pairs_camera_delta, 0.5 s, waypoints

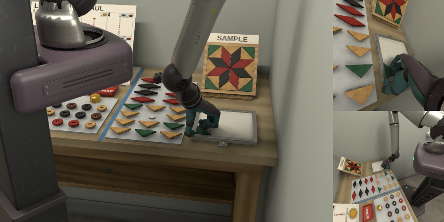R 94 66 1178, -3 90 43, 74 -27 62, 21, tips 16 22 107, 17 72 107, 6 43 74, -10 40 66, -21 39 59. Base. Camera 608, 0 -89 -46

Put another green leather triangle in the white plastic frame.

position x=-35 y=-22 z=-12 rotation rx=+0.1 ry=-8.2 rz=-4.5 grip=+1 thumb thumb_x=+0 thumb_y=-1 thumb_z=-1 index index_x=+0 index_y=+0 index_z=+0 middle middle_x=+0 middle_y=+0 middle_z=+0 ring ring_x=+0 ring_y=+0 ring_z=+0 little little_x=+1 little_y=+0 little_z=+0 | base forward=+0 left=+0 turn_left=+0.0
